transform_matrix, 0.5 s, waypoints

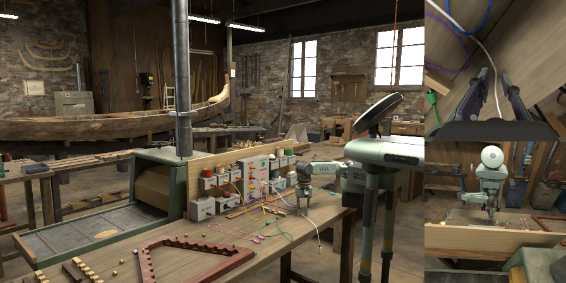R 492 15 21, 0 0 -100, -75 -66 0, 26. Base. Camera -389 1554 698, 71 -69 -16, -70 -72 -2
matrix: 0.657 -0.754 -0.002 0.492 -0.754 -0.657 -0.002 0.015 0.000 0.002 -1.000 0.021; gripper: 0.026
base: 0.000 0.000 0.000

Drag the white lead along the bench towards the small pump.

matrix: 0.656 -0.755 0.000 0.492 -0.755 -0.656 -0.002 0.014 0.001 0.001 -1.000 0.017; gripper: 0.000
